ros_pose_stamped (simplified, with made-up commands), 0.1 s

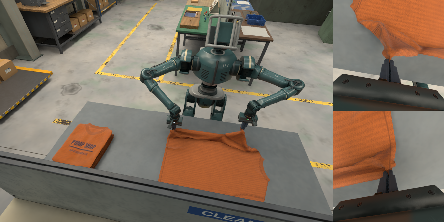R 379 -228 871, -15 0 -99, -1 -100 0, 4. L 343 254 944, -1 0 -100, -2 -100 0, 3. Base. Camera 1263 -160 1906, -71 -10 -70, -17 98 3
right_pose: {position: {x: 0.3791, y: -0.2278, z: 0.8712}, orientation: {x: -0.997, y: 0.004, z: 0.074, w: 0.002}}
right_gripper: {position: 0.0036}
left_pose: {position: {x: 0.3435, y: 0.2538, z: 0.9445}, orientation: {x: 1.000, y: -0.010, z: -0.004, w: 0.002}}
left_gripper: {position: 0.0031}
base: {forward: 0.0000, left: 0.0000, turn_left: 0.000}

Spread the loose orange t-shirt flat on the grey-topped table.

right_pose: {position: {x: 0.3667, y: -0.2288, z: 0.8622}, orientation: {x: -0.998, y: 0.004, z: 0.056, w: 0.002}}
right_gripper: {position: 0.0000}
left_pose: {position: {x: 0.3176, y: 0.2548, z: 0.9235}, orientation: {x: 1.000, y: -0.010, z: -0.007, w: 0.003}}
left_gripper: {position: 0.0000}
base: {forward: -0.0002, left: 0.0001, turn_left: 0.000}
